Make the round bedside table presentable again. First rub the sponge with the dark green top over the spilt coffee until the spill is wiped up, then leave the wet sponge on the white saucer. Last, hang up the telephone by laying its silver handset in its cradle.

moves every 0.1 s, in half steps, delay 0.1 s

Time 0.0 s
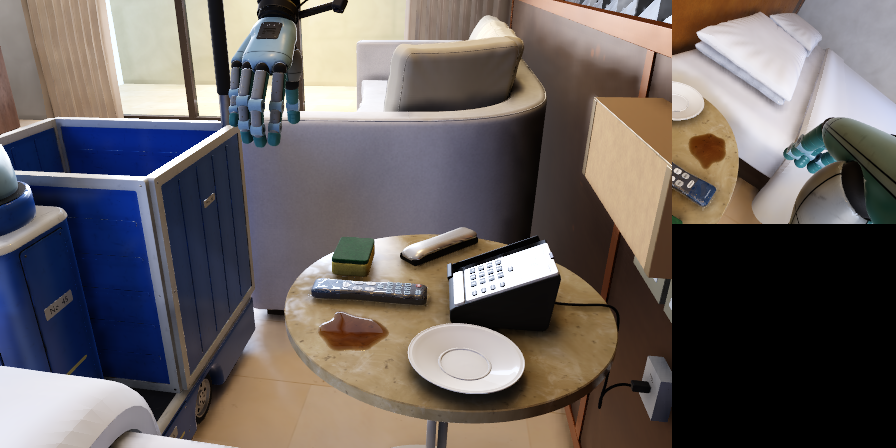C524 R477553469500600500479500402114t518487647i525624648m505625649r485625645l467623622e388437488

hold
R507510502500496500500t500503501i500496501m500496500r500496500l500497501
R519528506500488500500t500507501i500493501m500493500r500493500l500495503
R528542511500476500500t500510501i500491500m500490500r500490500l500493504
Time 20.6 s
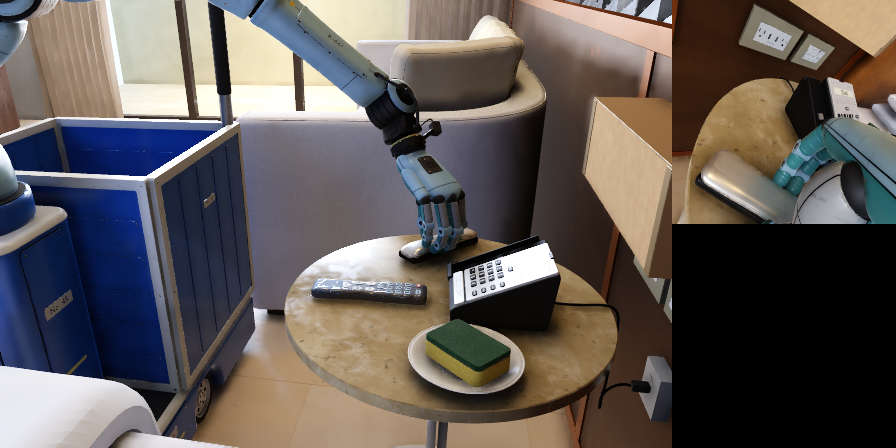C524 R545610486500600500556500417037t518527648i525582649m505582649r485583644l467579630e435492496

R506444485498464494500
R505458484498456491500
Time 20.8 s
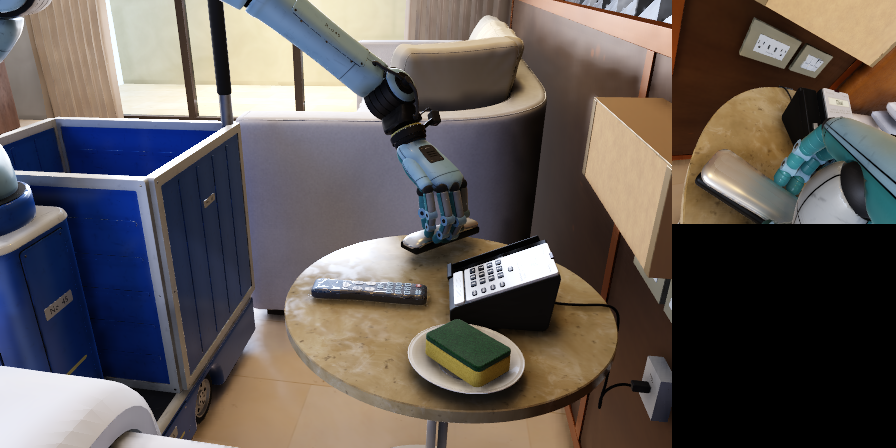C524 R545605486501600500560499420037t519527648i525582649m505582649r485583644l467579630e433488495

R506468485497452490500
R504476485496450491500
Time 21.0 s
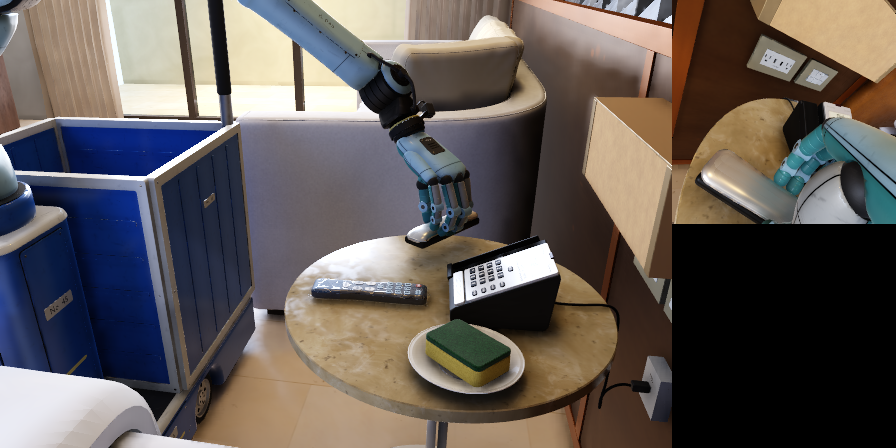C524 R546601484503600499568498427037t519527648i525582649m505582649r485583644l467579630e431484493

R505478484496450491500
R505480484496450491500
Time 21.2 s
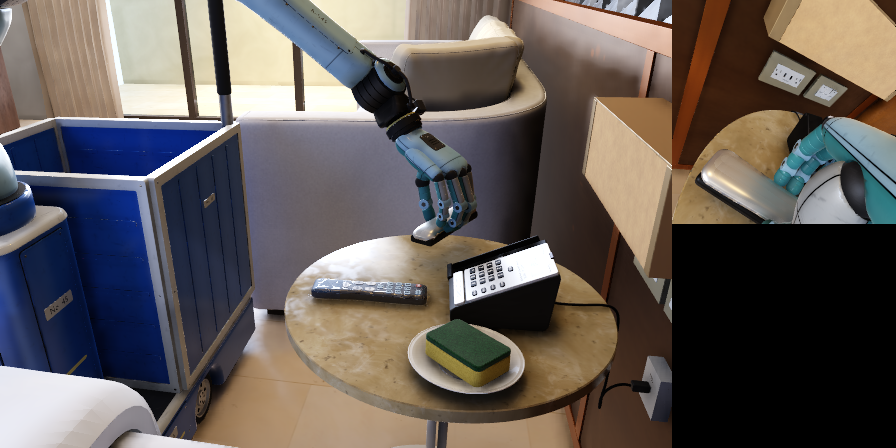C524 R546599483505600499578495437037t519527648i525582649m505582649r485583644l467579630e428481490

R506482481496452491500
R506484481494452492500
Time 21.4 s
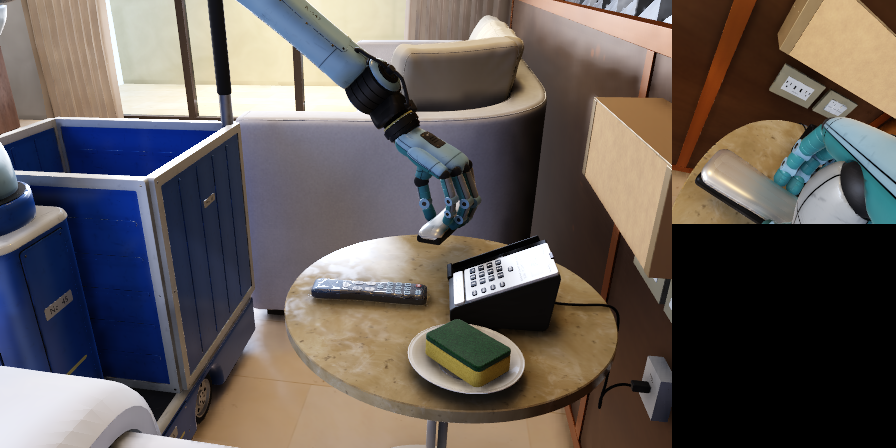C524 R547598482508600498586492449037t519527648i525582649m505582649r485583644l467579630e426479488

R506484481494452492500
R506486478494452492500t499516497i500490498r500499500
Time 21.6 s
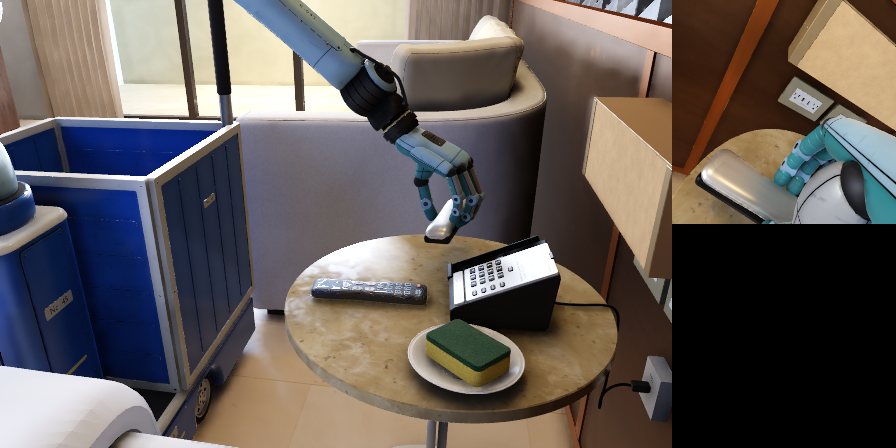C524 R548596480510599498591489461037t519527648i525582649m505582649r485583644l467579630e425478485

R506488478494450492500
R506488478492450493500
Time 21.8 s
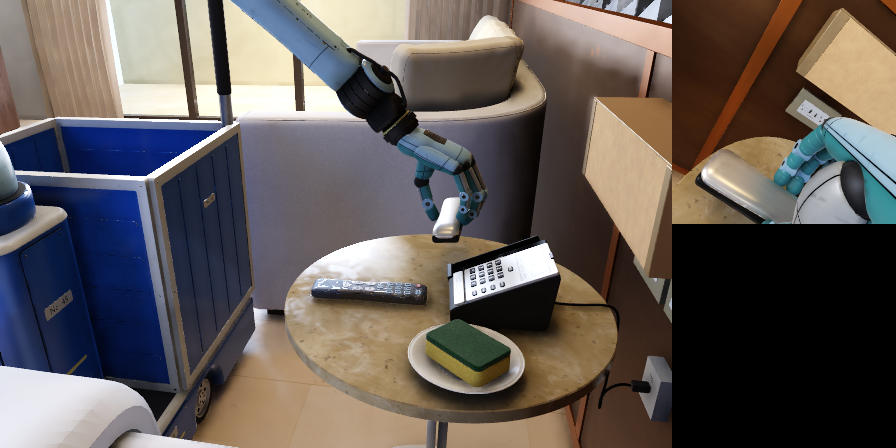C524 R548595479513599497596487474037t518527648i525582649m505582649r485583644l467579630e424477482

R507488480492450493500
R508488477491452492500
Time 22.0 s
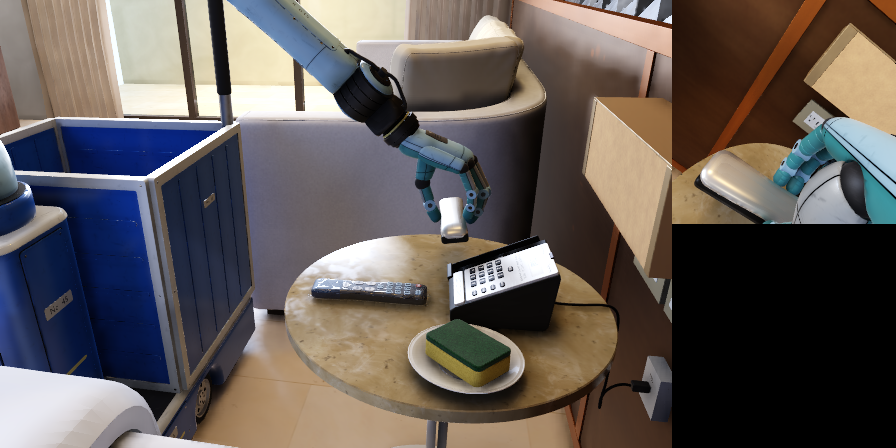C524 R549595477515599497598485488037t518527648i525582649m505583649r485583644l467579630e423477479

R508492477491452492500
R509490476490452493500
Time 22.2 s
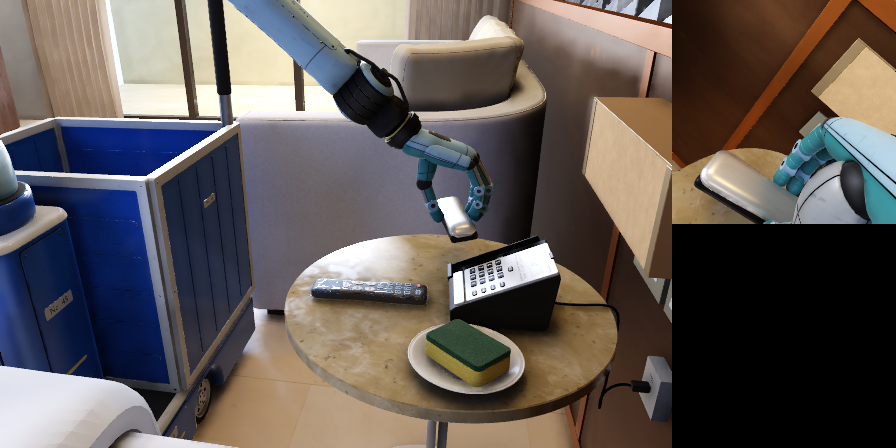C524 R549594475517598496598483502037t517527648i525582649m505583649r485583645l467579630e423476476

R510490477490452493500
R509492476490452493500e512506463
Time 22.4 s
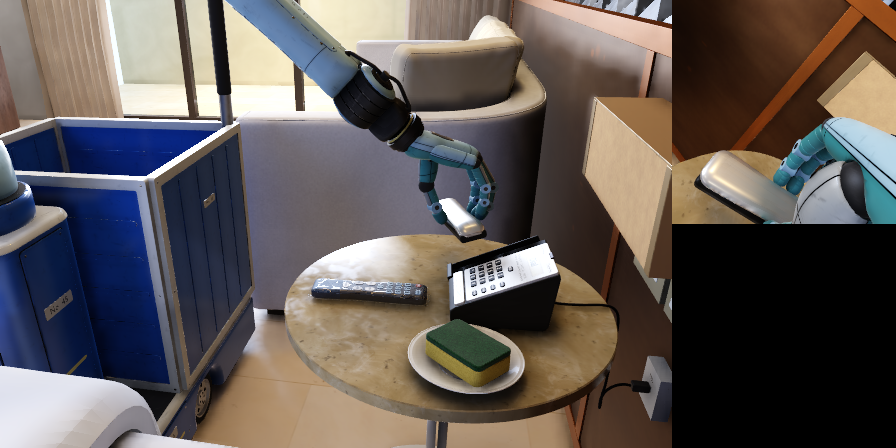C524 R550593474520598496597481512037t517527648i525582649m505583649r485583645l467579630e424476474

R508492477490452493500e511512464
R508492477488454494500
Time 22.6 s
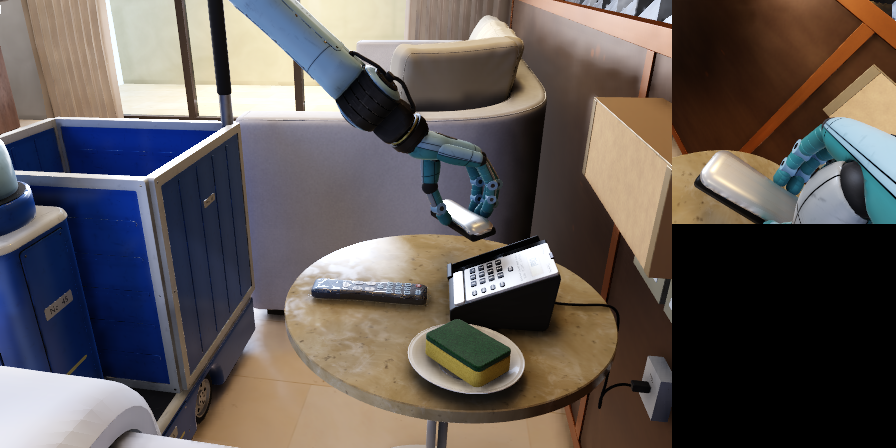C524 R551592471522597495594480529037t517527648i525582649m505583649r485583645l467579630e425476471

R508492477488454494500
R509492476485454494500t501516496i500491498
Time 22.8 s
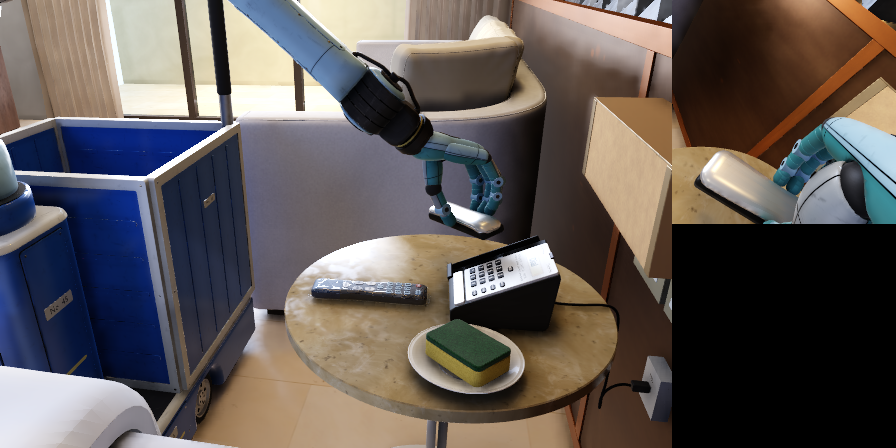C524 R552592470525597495588479542037t517527648i525582649m505583649r485583645l467579630e426477468

R509490476485452494500
R508494477485452494500
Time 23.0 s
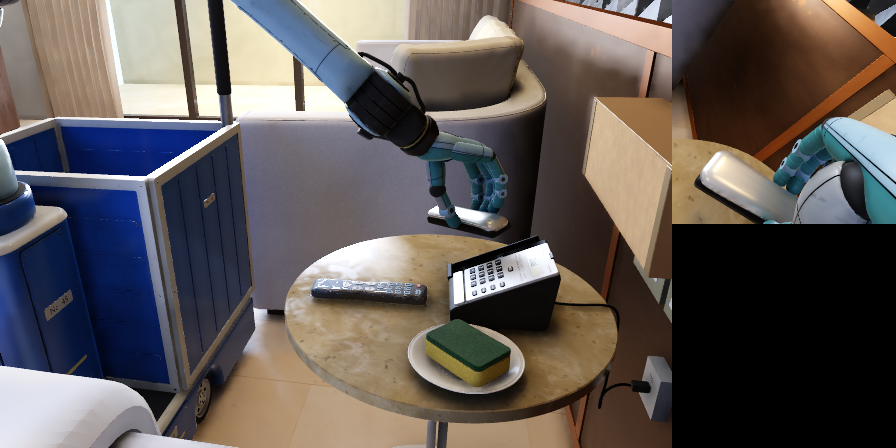C524 R553591468527596495582480553037t518527648i525582649m505583649r485583645l467579630e427478465

R508490477485454494500
R508492477484454495500
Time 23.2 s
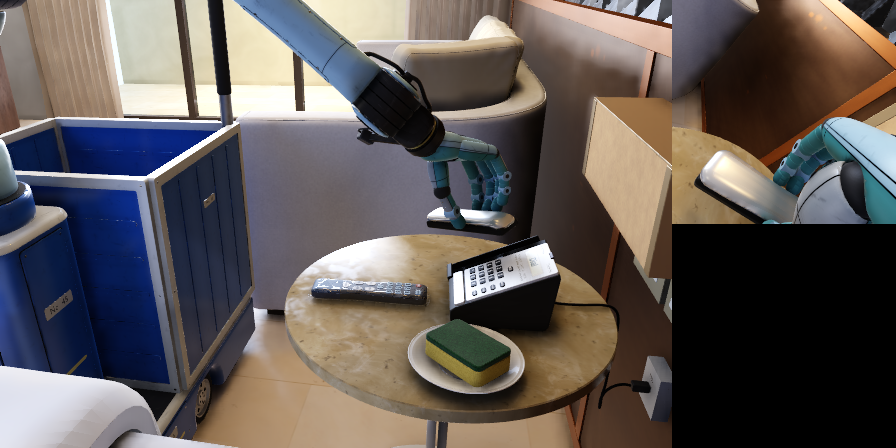C524 R554590466530595494574481565037t518527648i525582649m505583649r485583645l467579630e429479463

R508492477484454495500
R509494476484454495500
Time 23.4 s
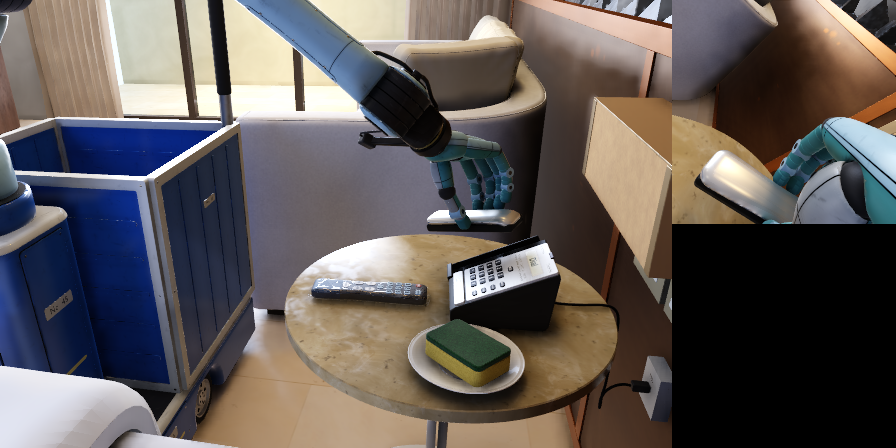C524 R554590464532595494567482572037t518527648i525582649m505583649r485583645l467579630e430480461

R508494477482454496500
R509494476481454494500
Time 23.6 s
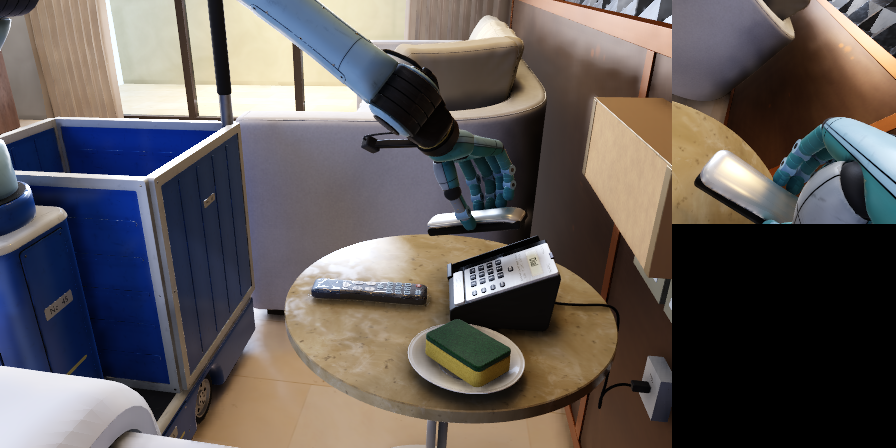C524 R555589462534594494554486583037t518527648i525582649m505583649r485583645l467579630e432482459

R511494474481456494500
R512496473481456494500
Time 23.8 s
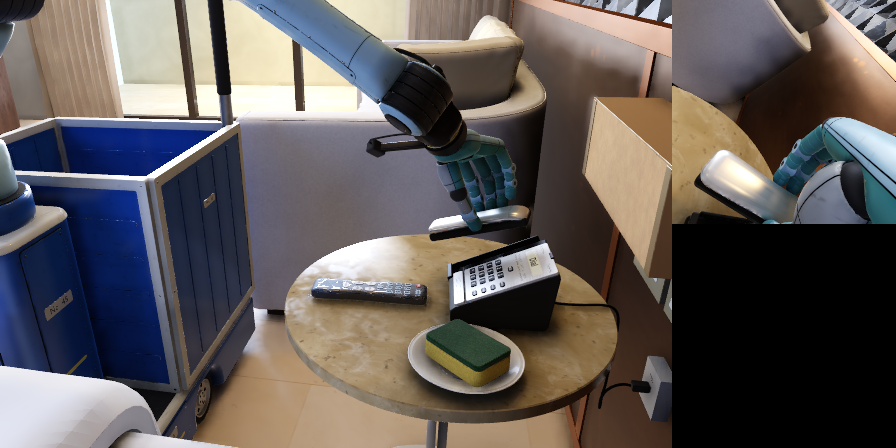C524 R556589460537593493542490590037t518527648i525582649m505583649r485583645l467579630e433484457

R518500467482460496500
R522504463483466498500
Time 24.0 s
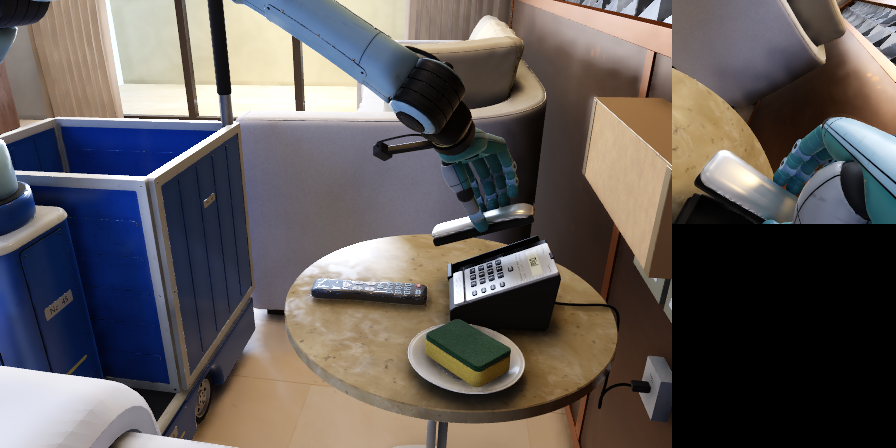C524 R557588458539592493531494595037t518527648i525582649m505583649r485583645l467579630e435486456

R525514466489478498500
R522520476494488499500
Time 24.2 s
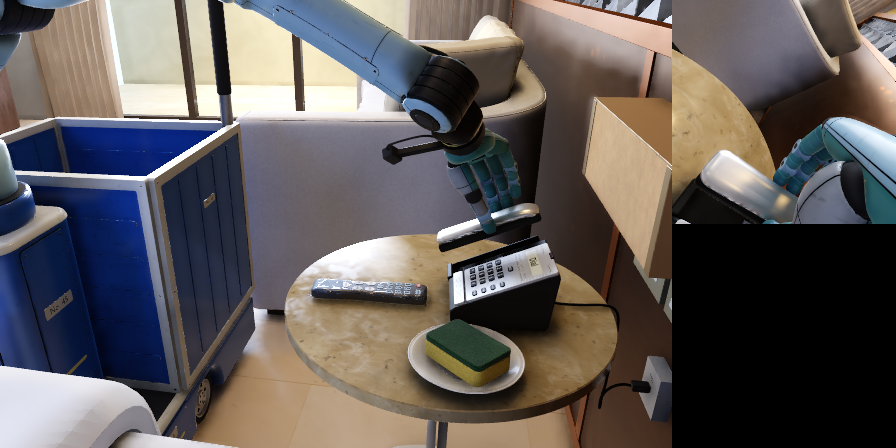C524 R558589455541591493520499598037t518527648i525582649m505583649r485583645l467579630e437490454

R515518486
hold
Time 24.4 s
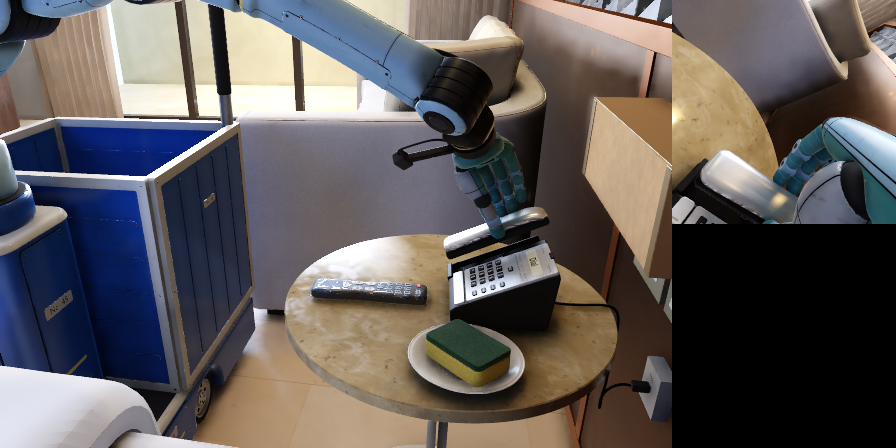C524 R560590453541591492516501599037t518527648i525582649m505583649r485583645l467579630e439493453

hold
R501498502
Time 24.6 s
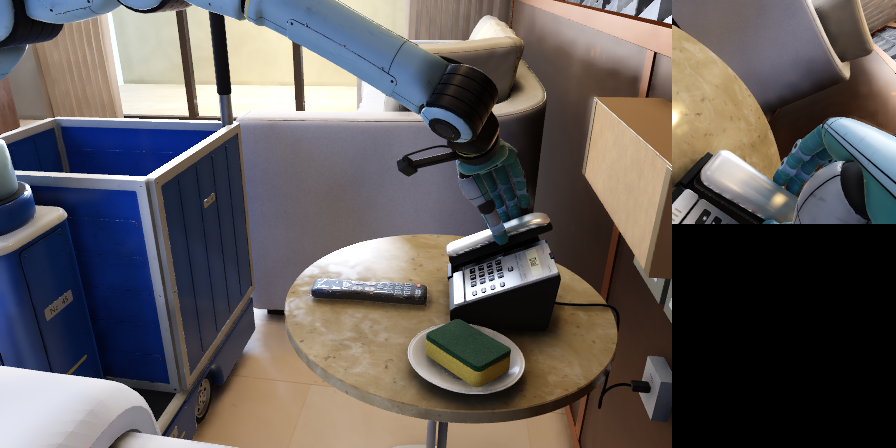C524 R561592452541591493515501599037t518527648i525582649m505583649r485583645l467579630e440495452

hold
hold
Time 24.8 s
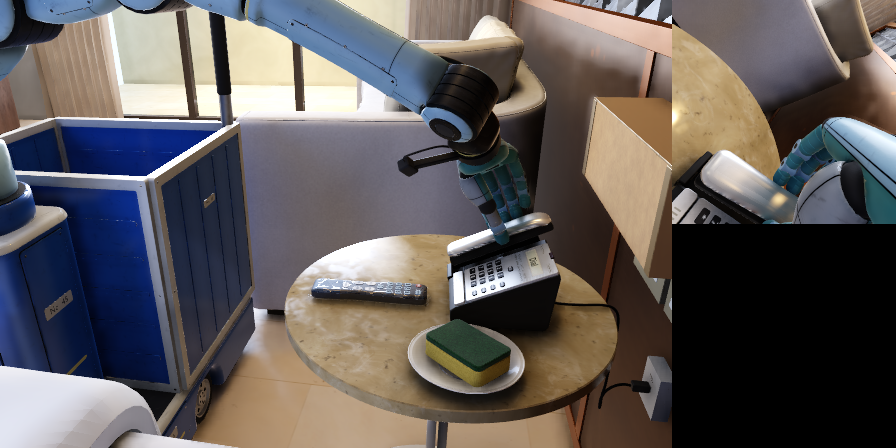C524 R561591452541591493515501599037t518527648i525582649m505583649r485583645l467579630e440495452

hold
R503504500500502500500
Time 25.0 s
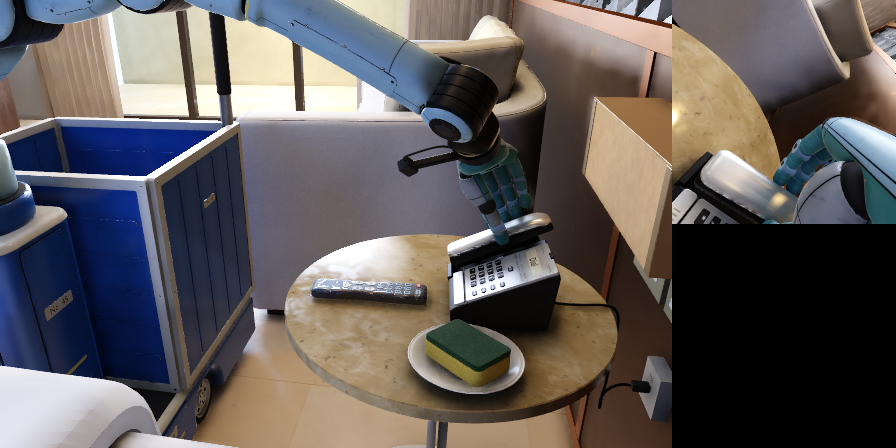C524 R561592452541591493515501599037t518527648i525582649m505583649r485583645l467579630e440495452

R503510500501502502500
R506516501
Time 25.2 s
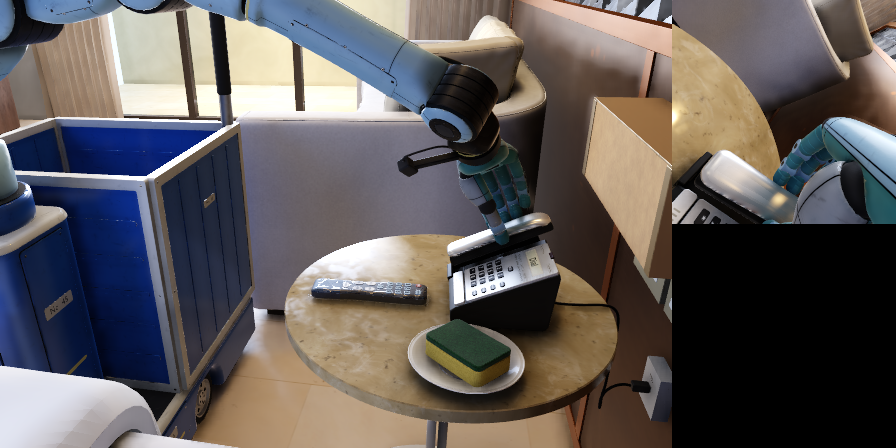C524 R562592452541591492515501599037t518527648i525582649m505583649r485583645l467579630e440495452

R506518501501502502500
R506516501498502501500
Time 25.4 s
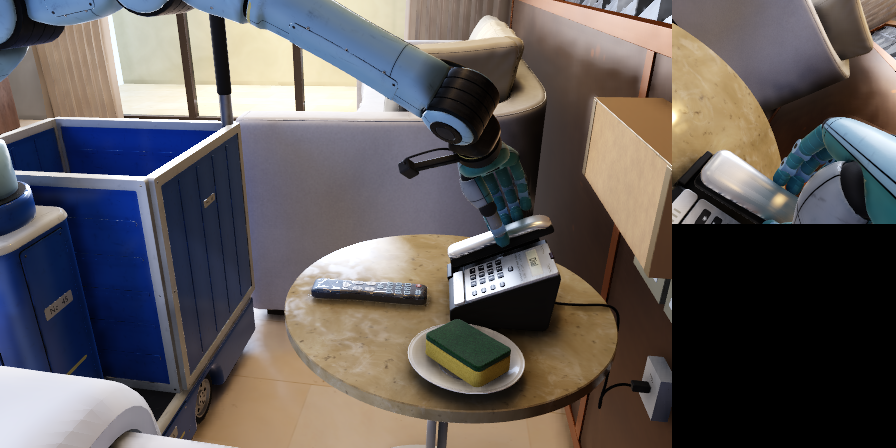C524 R562593452541591493516501599037t518527648i525582649m505583649r485583645l467579630e441497452

R504512499496504501500
R504508499494504499500
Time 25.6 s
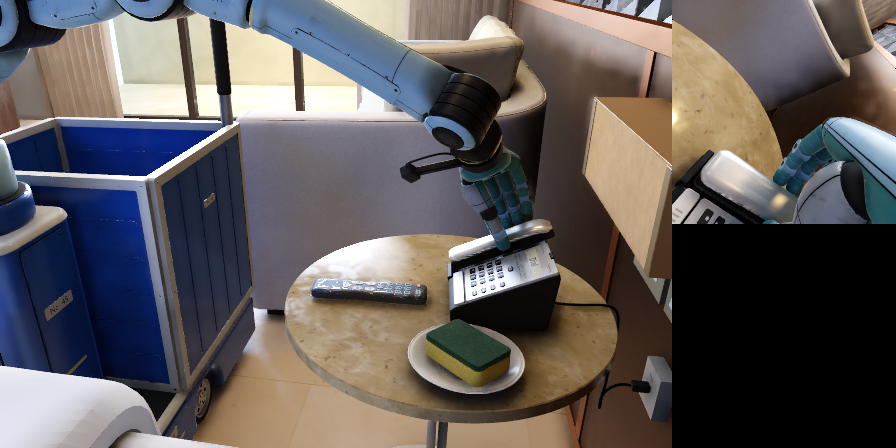C524 R562594452541591493516501599037t518527648i525582649m505583649r485583645l467579630e442498452

R502508499494504499500
R503508500493502500500
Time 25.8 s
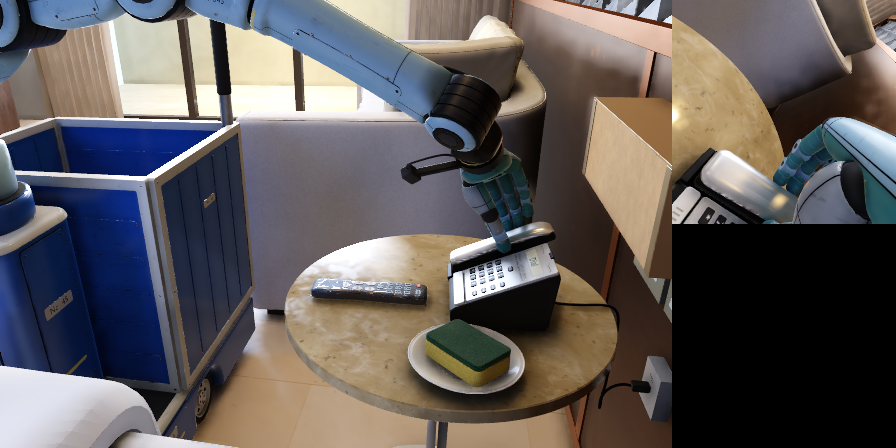C524 R563595452540591491518502598037t518527648i525582649m505583649r485583645l467579630e442498452

R503508500493502500500
R504506502
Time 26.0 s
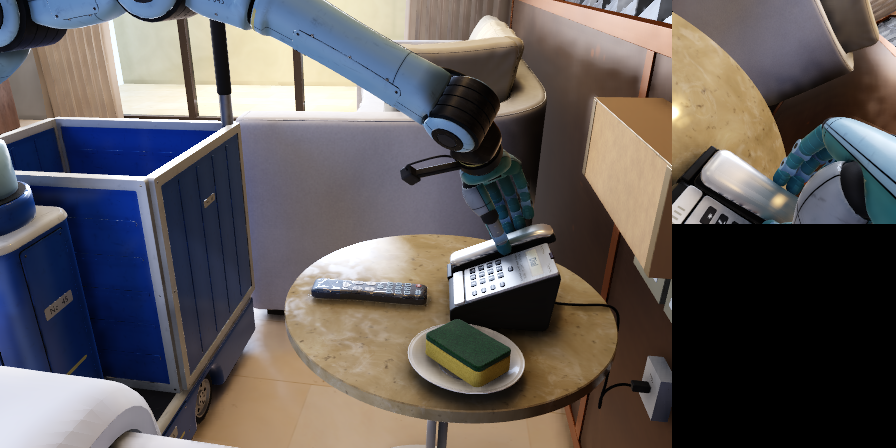C524 R563596452540591489519504598037t518527648i525582649m505583649r485583645l467579630e442498453

R502506503t501512498i500493499m500496499
R501504502498502501500t500504500i500498500m500499500r500499500
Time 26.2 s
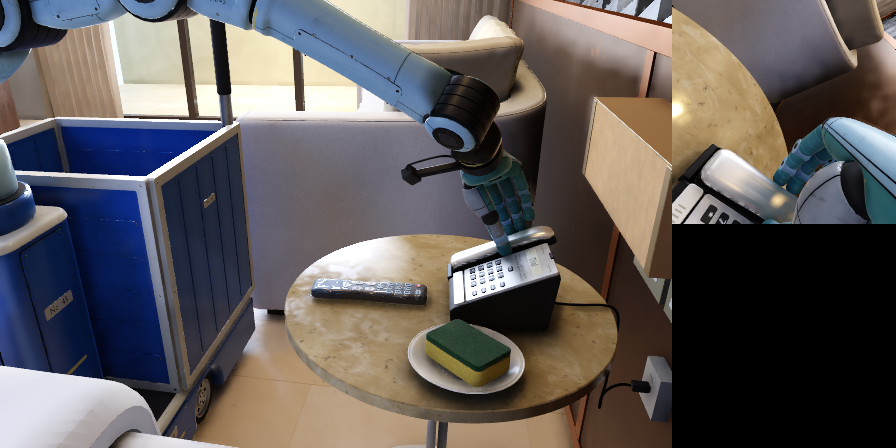C524 R563597452540591487519506598037t518527648i525582649m505583649r485583645l467579630e442498453

Rt500499500i500500499m500501500r500501500
Ri500501500l500501500
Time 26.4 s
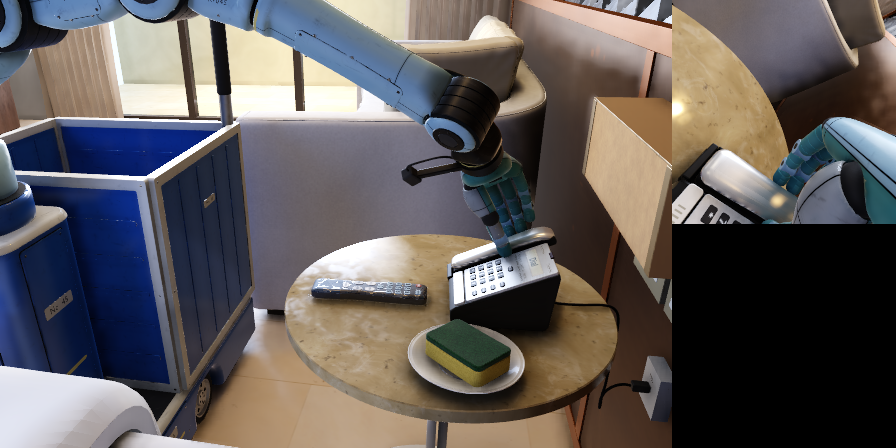C524 R564597452540591487519506598038t519527648i525583650m505583649r485583645l467579630e442498454

Ri500501500m500501500r500502500l500502500
Rt500499500i500501500m500501500l500502500
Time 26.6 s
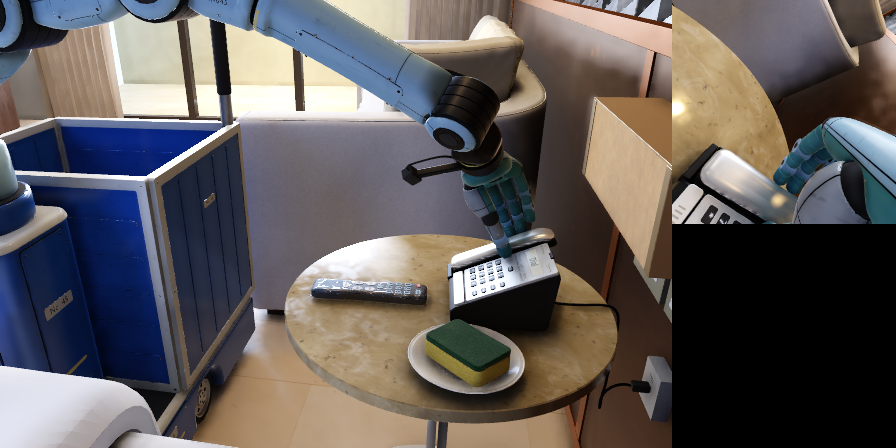C524 R564597452539591486520507598040t518525648i525583649m505584649r485584645l467579630e442498454

Rt500497500i500502500m500503500r500503500l500504500
Rt499493500i500507500m500507500r500506500l500508500
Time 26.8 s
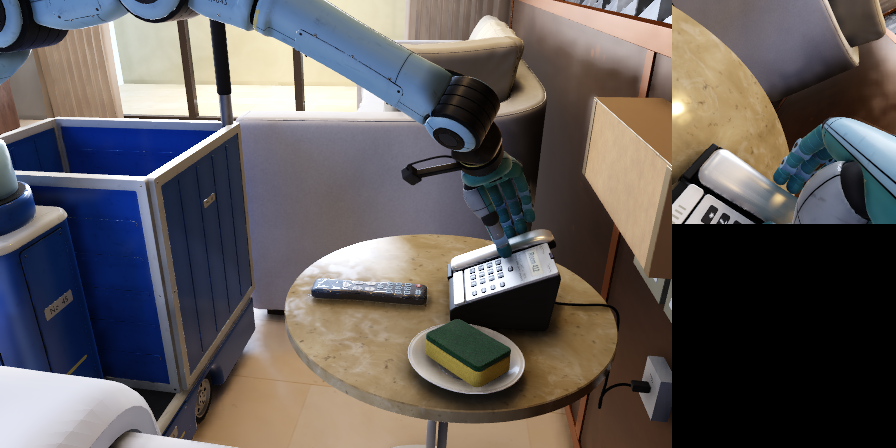C524 R564597452539591486520507598041t518525648i525584650m505584649r485585645l467580630e442498454

Ri500507500m500507500r500507500l500512500
Rt500497500l500511500
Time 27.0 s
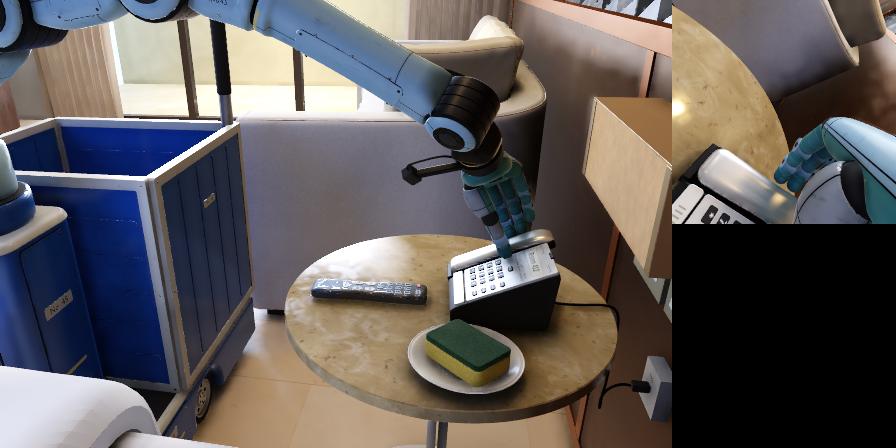C524 R564597452539591486520507598047t518522648i525587650m505588650r485588645l467584630e442498454

hold
hold
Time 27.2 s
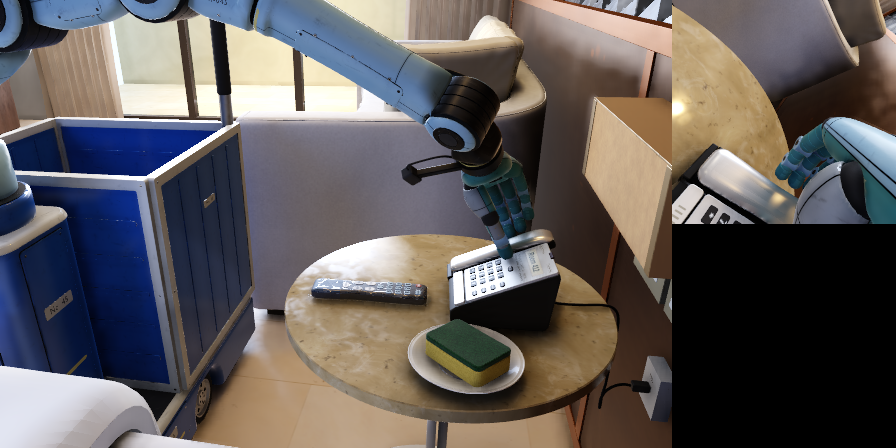C524 R564597452539591486520507598055t518519648i525591650m505592650r485592645l467593630e442498454

hold
hold
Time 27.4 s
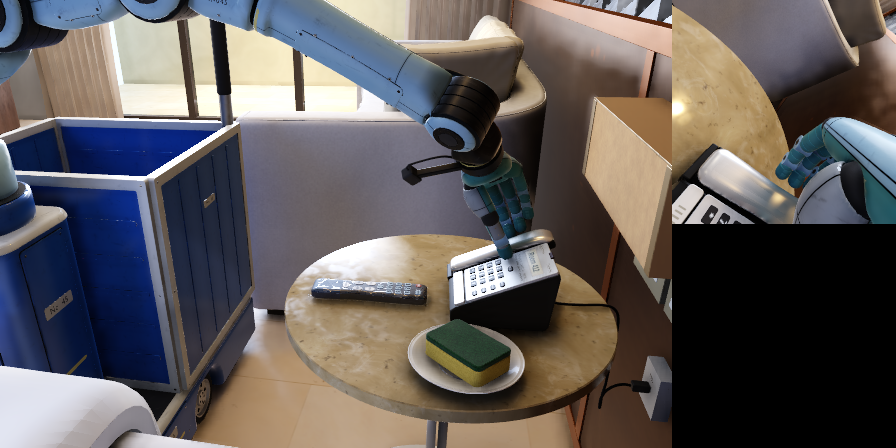C524 R564597452539591486520507598055t518519648i525592650m505592650r485592645l467595630e442498454

R491482502
R482464503i500501500r500501500
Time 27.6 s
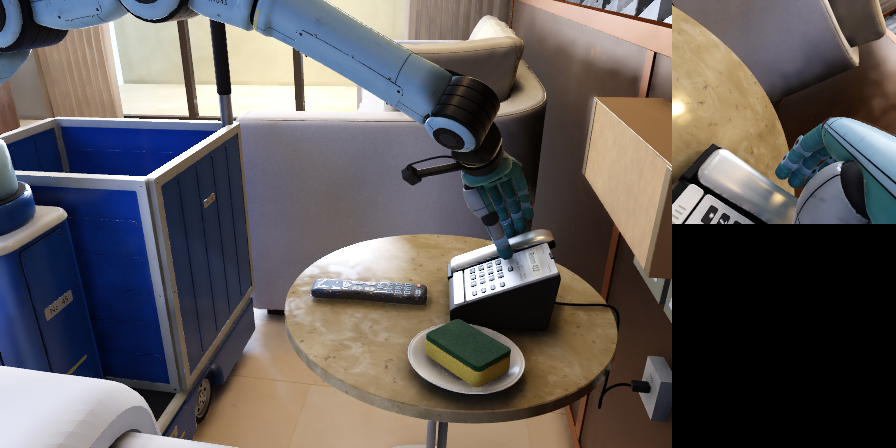C524 R564597452539591486520507598055t518519648i525592650m505592650r485592645l467595630e442498454

R468438507t500496500i500504500m500504500r500504500l500504500
R456424508t500493500i499508500m500507500r500508500l500507500
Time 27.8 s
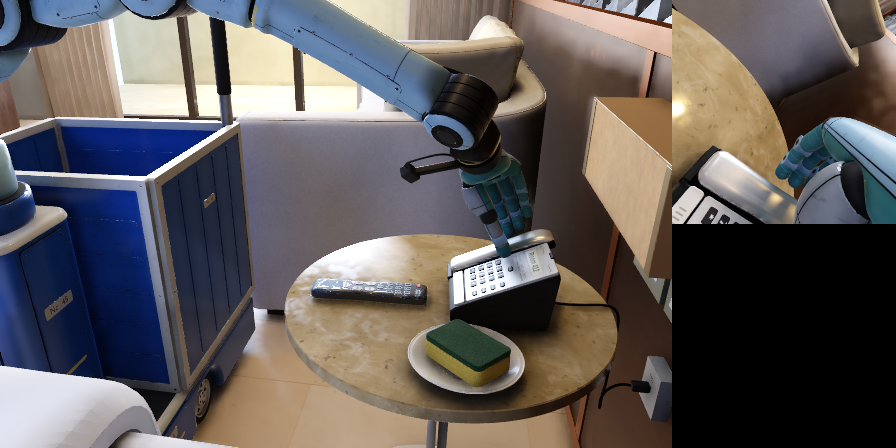C524 R563596452539591486520507598055t518519648i525592650m505592650r485593645l467595630e441496454

R447420510t500490500i499510500m500510500r500510500l501508500
R444424509t500489500i500510500m500511500r500510500l501508499
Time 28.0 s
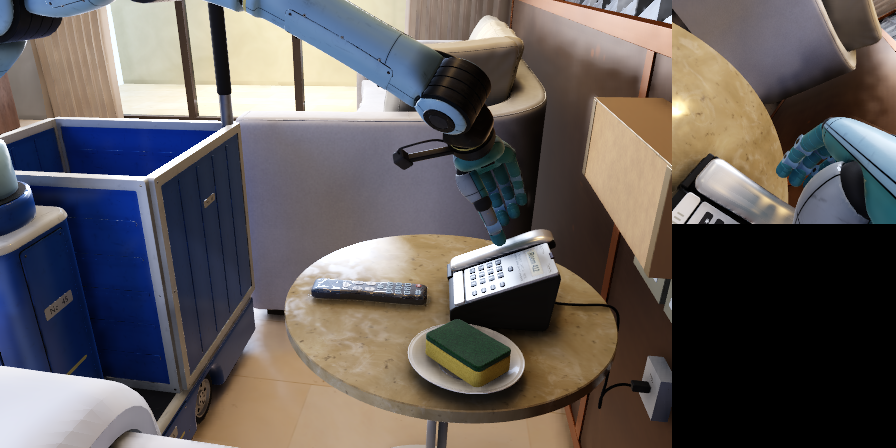C524 R560590453540591486520507598063t518516648i525596650m505596650r485597645l467600630e438490455

R446436508t500489500i500510500m500510500r500510500l501508498
R450444507l500506498
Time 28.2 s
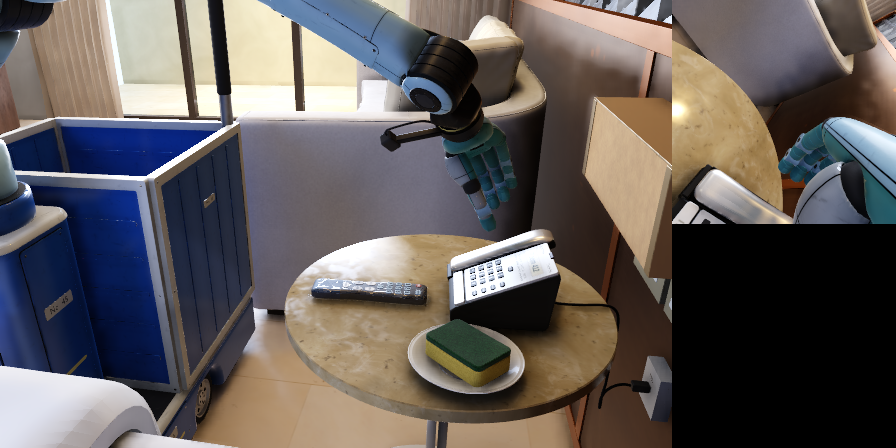C524 R555584454540591486520507598076t518509648i525603650m505603650r485604645l467605630e434483456

R459458506l500504499
R468468507
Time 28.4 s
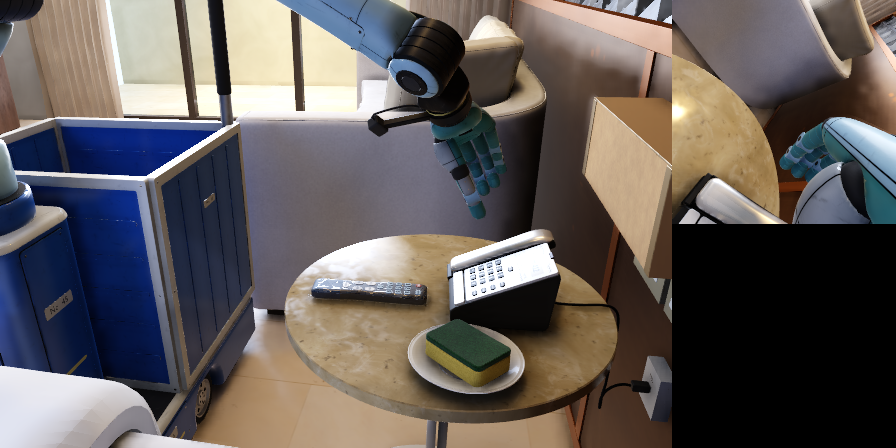C524 R551579454540591486520507598088t518503648i525609650m505608650r485609645l467610628e430478456

R481480504
hold
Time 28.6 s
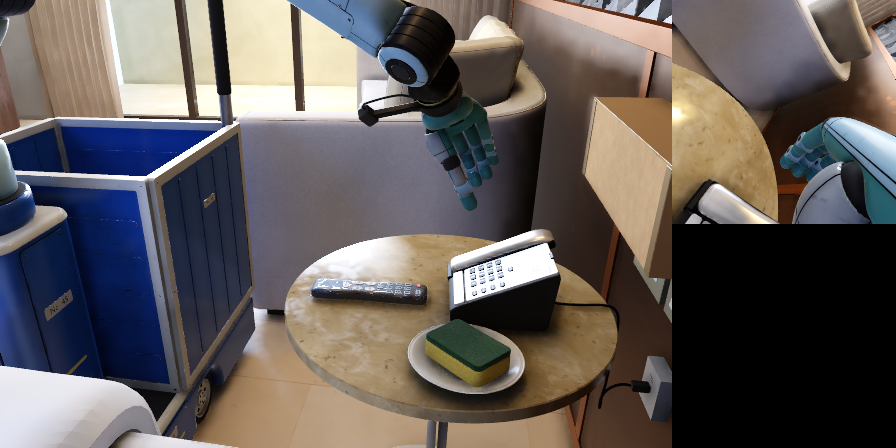C524 R549576455540591486520507598090t518502648i525609650m505609650r485610645l468611628e428474457

hold
hold
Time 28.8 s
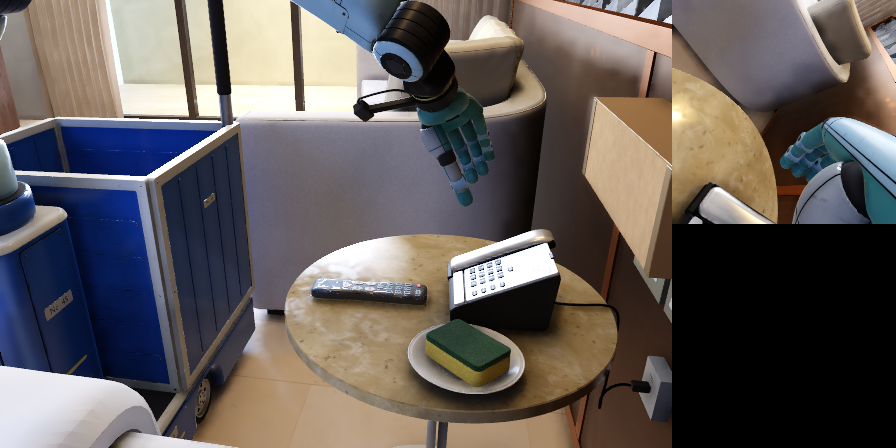C524 R547575455540591486520507598090t518501648i525610650m505609650r485610645l467612628e427473457

hold
hold
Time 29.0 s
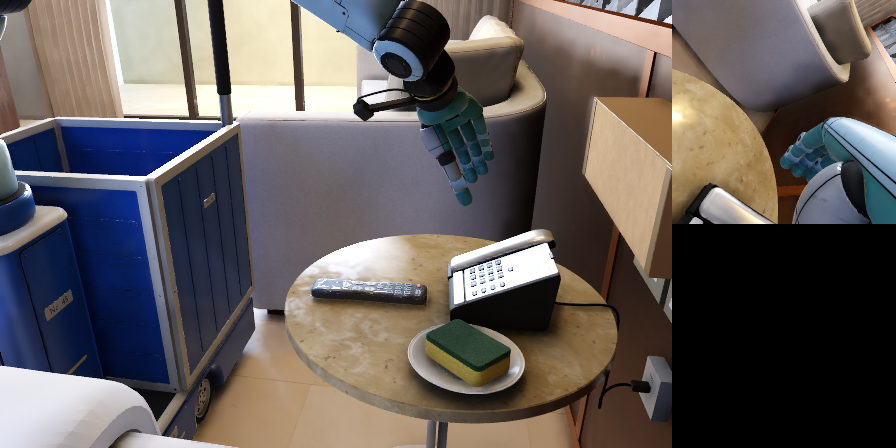C524 R547575455539591486520507598090t518501648i525610650m505609650r485610645l467612628e427473457

hold
hold
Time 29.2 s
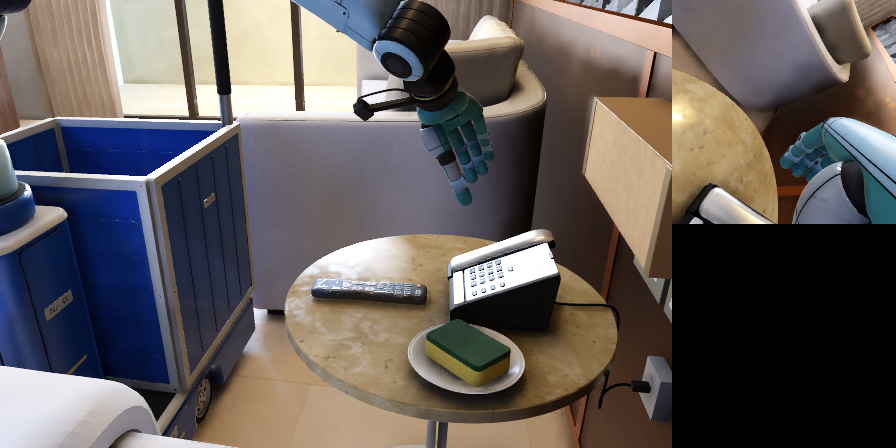C524 R547575455539591486520507598090t518501648i525610650m505609650r485610645l467612628e427473457

hold
hold
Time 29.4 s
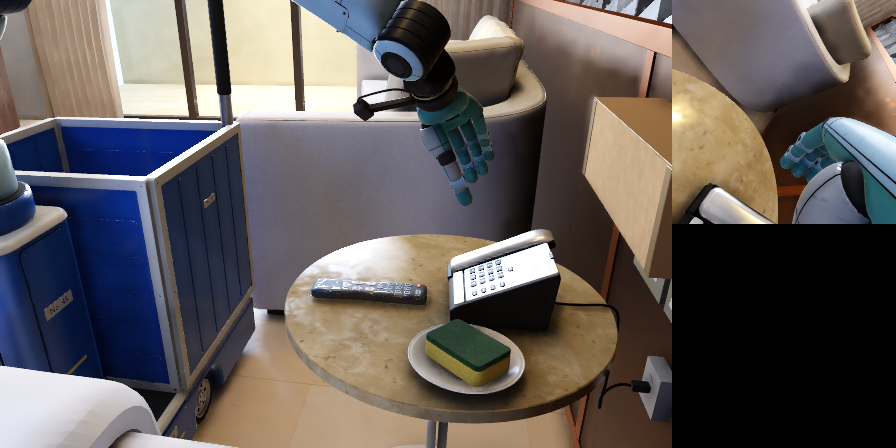C524 R547575455539591486520507598090t518501648i525610650m505609650r485610645l467612628e427473457

hold
hold
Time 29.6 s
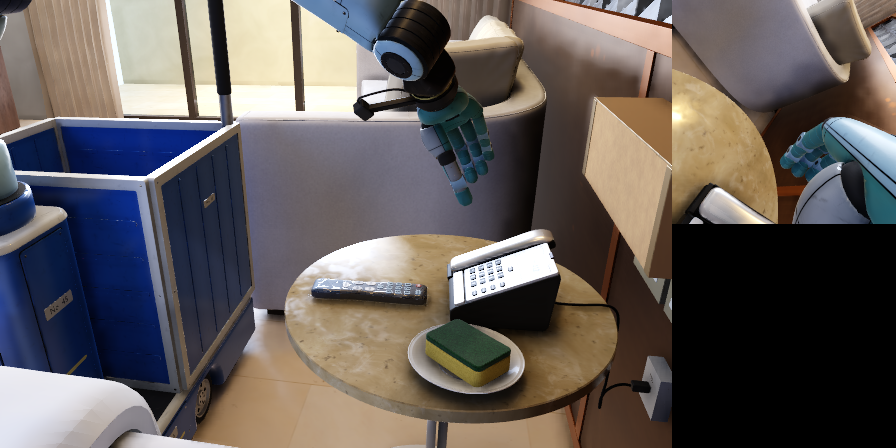C524 R547575455539591486520507598090t518501648i525610650m505609650r485610645l467612628e427473457

hold
hold
